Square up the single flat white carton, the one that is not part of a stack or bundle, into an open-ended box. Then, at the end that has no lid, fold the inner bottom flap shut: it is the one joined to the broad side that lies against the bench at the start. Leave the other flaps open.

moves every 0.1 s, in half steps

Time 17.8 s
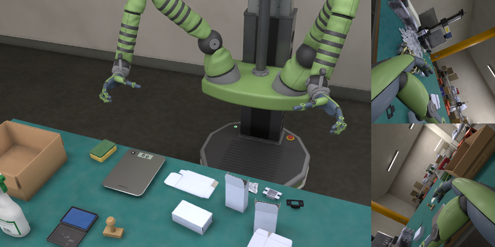C538 R426715587559501419419501441118t515472641i523610644m506610644e451637679 L595693500432490427428486568118t515527641i523390644m506390644e643619600

R503498501 L503498501
Rt500499500i500502499
Rt500493496i500509495m500505497
Rt500486492i500516490m500513492
Rt500481486i500515489m500520486
Rt500485488i500514489m500514489
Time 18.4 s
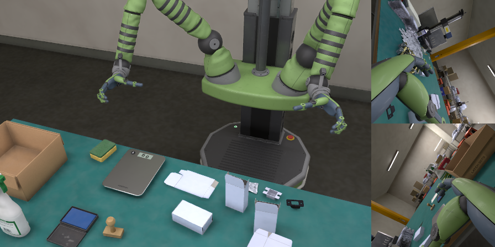C538 R426715587559501419419501441118t515455630i523626633m506626633e452637679 L595693500432490427428486568118t515527641i523390644m506390644e644619600

Ri500510492m500511491
Rt500496495m500506495
hold
hold
Lt508495502i500496499m500499500
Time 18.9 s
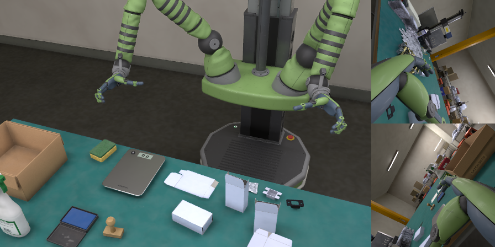C538 R426715587559501419419501441118t515450624i523634627m506634626e452637679 L595693500432490427428486568118t515527641i523390644m506390644e644619600

Lt539471504i501482494m500490500
Lt568432490i502470487m499465495
Lt564398465i503456473m498457490
Lt519386445m498453478
Lt481414453m499472482
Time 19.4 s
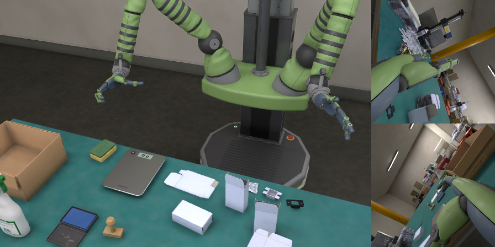C538 R426715587559501419419501441118t515450624i523634627m506634626e452637679 L595693500432490427428486568053t591407600i526342617m504336629e644619600

Lt477459477i501495494m500488490
Lt485488495i501500500m500501500
Lt492504508i502512511m500533520
Lt487513516i502526522m500605517
Lt477520519i502532523m501633464
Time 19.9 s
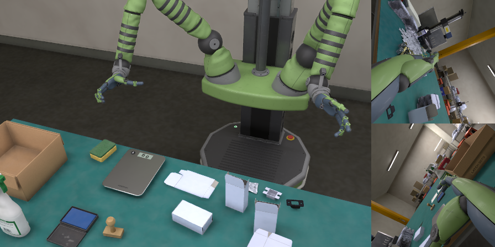C538 R426715587559501419419501441118t515450624i523634627m506634626e452637679 L595693500432490427428486568000t561391599i529357631m504404648e644619600

Lt472520513i502522514m501599428
Lt480515509i501515507
Lt490506501i500510504
Lt496503502m500500491
Lm500498493
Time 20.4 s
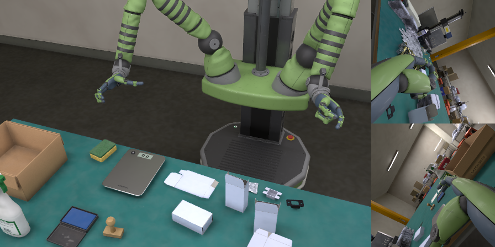C538 R426715587559501419419501441118t515450624i523634627m506634626e452637679 L595693500432490427428486568000t536408610i530381643m505472572e644619600

R502498499501500502500 Lt498501500
R506500498 Lt499500498
R513502490502500506500
R521506483506498508500
R530510472508498514500
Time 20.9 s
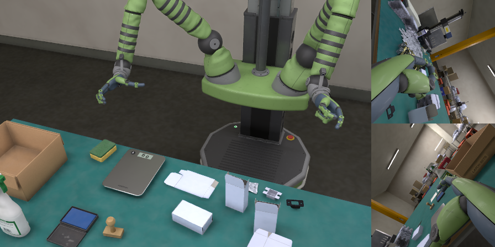C538 R428716585559505419419499441118t515450624i523634627m506634626e452637678 L595693500432490427428486568000t535409608i530381643m505470568e644619600

R536512467510498518500
R546516459514498522500
R551518452515498526500
R557522445516496528500
R562524441517496530500
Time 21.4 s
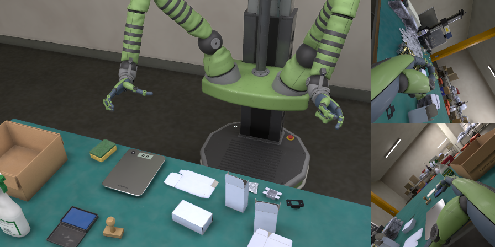C538 R438721575558522422421492439118t515450624i523634627m506634626e455634675 L595693500432490427428486568000t535409608i530381643m505470568e644619600

R568526434520496533500
R573526430521496535500
R577528426522496536500
R579530425523496538500
R584532421525496539500
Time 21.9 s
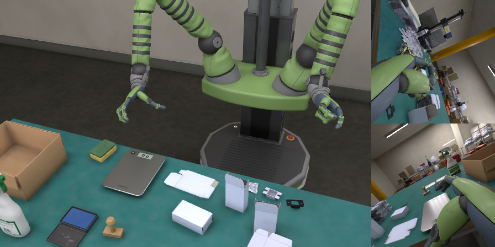C538 R453729560551548429426482435118t515450624i523634627m506634626e459632668 L595693500432490427428486568000t535409608i530381643m505470568e644619600

R586534420526496541500
R587534418526496541500
R588536420524494542500
R577530431521496535500
R559522449515496526500
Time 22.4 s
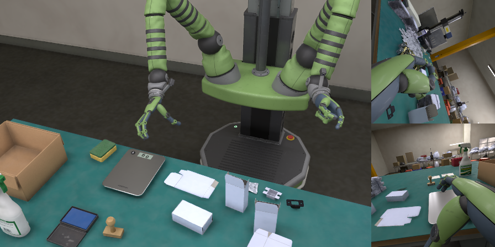C538 R469738544537572441435475428118t515450624i523634627m506634626e467630654 L595693500432490427428486568000t535409608i530381643m505470568e644619600

R539514464510498519500
R530512472509498516500
R528512473508500514500e559492449
R528512475508500514500e585486438
R531512472508498514500e609484430
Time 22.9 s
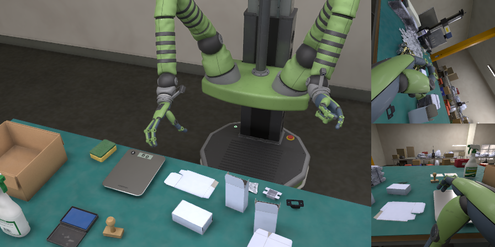C538 R475741537529580447439473426118t515450624i523634627m506634626e478629643 L595693500432490427428486568000t535409608i530381643m505470568e644619600

R532510469509498516500e624490428
R534512466509498516500e633496429
R537512465510498518500e636504432
R542514461510498519500e649514431
R553520451515498524500e677530425
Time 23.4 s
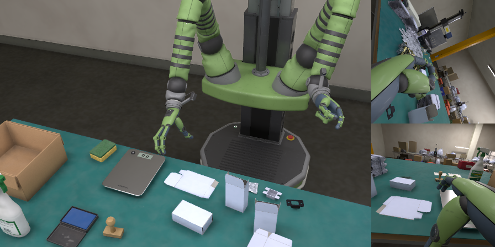C538 R482745530520586454443472423118t515450624i523634627m506634626e504629628 L595693500432490427428486568000t535409608i530381643m505470568e644619600

R563524443517498530500e695548428
R566526440518498532500e691562439
R562524441515498531500e667568453
R556522448514498527500e637566464
R549520456512498523500e612562472
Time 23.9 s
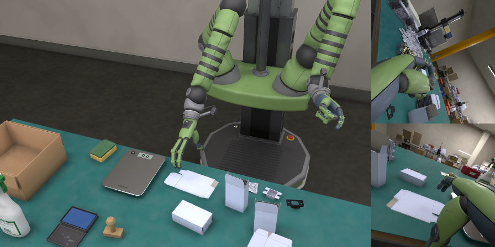C538 R494751518503594465451471418118t515450624i523634627m506634626e540640616 L596693500432490427428486568000t535409608i530381643m505470568e644619600

R541518463510498519500e591558479
R531514472509498516500e572550485
R522510480505498511500e552538489
R514504487503498507500e532526493
R505502496502500504500
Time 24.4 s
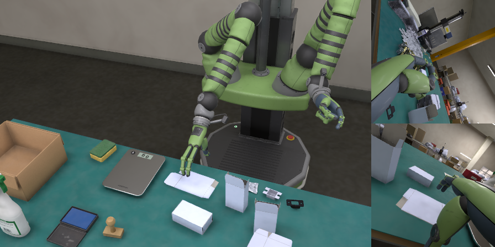C538 R499754513494595470455471416118t515450624i523634627m506634626e554649613 L596693500432490427428486568000t535409608i530381643m505470568e644619600

R502500499
hold
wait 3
R499496503
R498496505
hold
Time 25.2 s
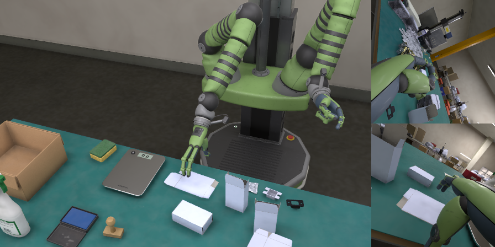C538 R499754513494595470455471416118t515450624i523634627m506634626e555650613 L596693500432490427428486568000t535409608i530381643m505470568e644619600

hold
hold
R500502496508500499500
R500506489516500497500
R498514479528502495500
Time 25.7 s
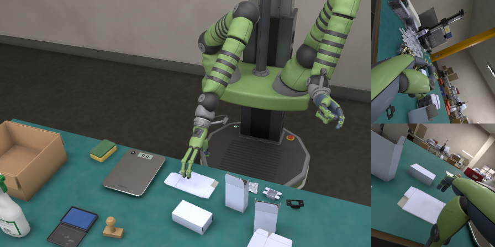C538 R500755512495597476454476414118t515450624i523634627m506634626e552648613 L596693500432490427428486568000t535409608i530381643m505470568e644619600

R495518474536502493500
R491518469534502494500e335484474
R489516470528502495500e354502473
R489518474
R491526480507500497500
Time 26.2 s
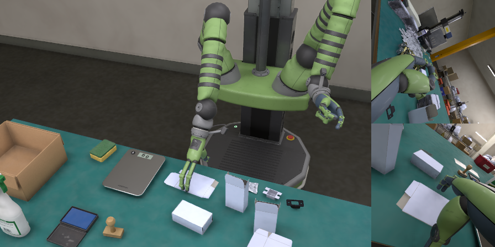C538 R498760507498600496452496412118t515450624i523634627m506634626e524646608 L595693500432490427428486568000t535409608i530381643m505470568e644619600

R495530487
R495532493
R497524497
R498520501
hold
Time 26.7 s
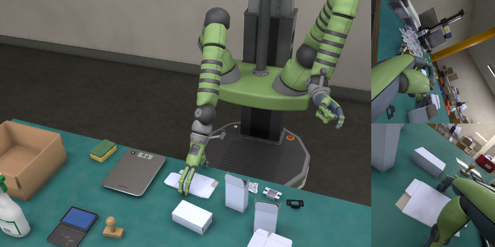C538 R498764505498600495453494412118t515450624i523634627m506634625e524650604 L596693500432490427428486568000t535409608i530381643m505470568e644619600

Rm500500502
Rm500500502
Rt501499499
L499498503
Ri500501499m500500502
R500510506m500499503
R501504508
